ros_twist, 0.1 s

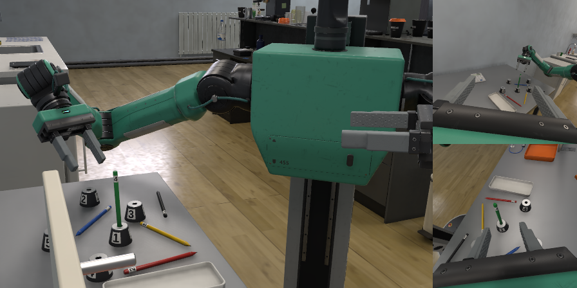R 414 -431 1015, 29 67 -68, 92 -38 2, 55. L 582 83 1178, -4 -100 -7, -100 4 -4, 110. Camera 1204 91 1343, -91 -29 -30, -31 95 1

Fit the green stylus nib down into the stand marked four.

right_twist: {linear: {x: 0.008, y: 0.055, z: -0.088}, angular: {x: -0.06, y: 0.14, z: 0.33}}
right_gripper: {position: 0.055}
left_twist: {linear: {x: 0.000, y: 0.000, z: 0.000}, angular: {x: 0.00, y: 0.00, z: 0.00}}
left_gripper: {position: 0.110}
